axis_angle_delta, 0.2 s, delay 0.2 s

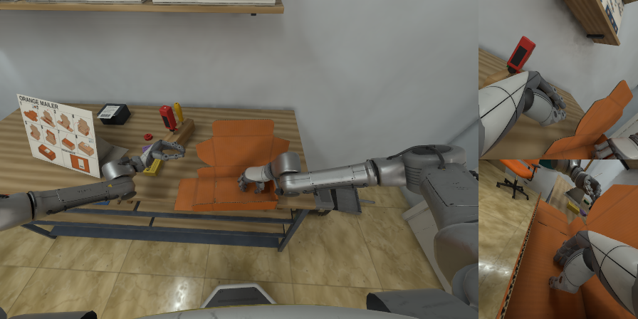R 533 -71 820, 2 4 -100, 36 93 5, 34, tips 14 25 134, 25 76 135, 6 76 135, -12 76 131. L 643 206 949, -1 -97 -24, -99 5 -14, 4, tips 17 -40 134, 25 -57 136, 7 -63 135, -11 -69 131. Base. Head -3 50. Camera 128 -3 1505, 64 -3 -77, -5 -100 0

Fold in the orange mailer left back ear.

right position: 0.0 -0.1 -1.4; rotation: 0.98 -0.21 -0.04 1.2; gripper: 3.4; thumb: 0.0 0.1 0.0; middle: 0.0 0.0 0.0
left position: 0.0 0.1 -0.2; rotation: 0.39 -0.89 -0.23 2.2; gripper: 0.0; thumb: 0.1 -0.6 0.0; index: 0.0 0.2 0.0; middle: 0.0 0.8 0.0; ring: 0.0 0.8 0.0
head: -0.1 0.0
